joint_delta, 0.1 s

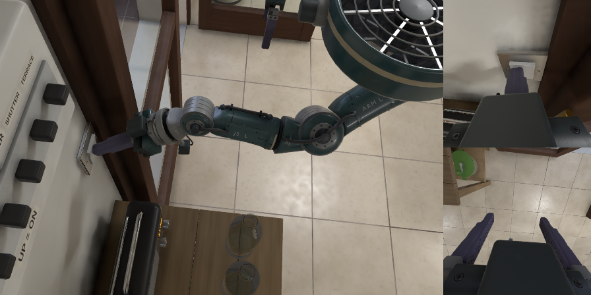R joints 93 7 -82 94 -86 98 -92, 295 15 1247, 0 0 -100, 0 -100 0, 80. L joints 54 33 -34 55 27 -39 22, 616 356 1212, 85 15 -50, 18 -98 0, 0. Torso joints 806. Camera 386 701 1958, -2 -45 -89, -99 -9 7

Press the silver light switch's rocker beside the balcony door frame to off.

R500500500498500500499500 L510493498478504509491500
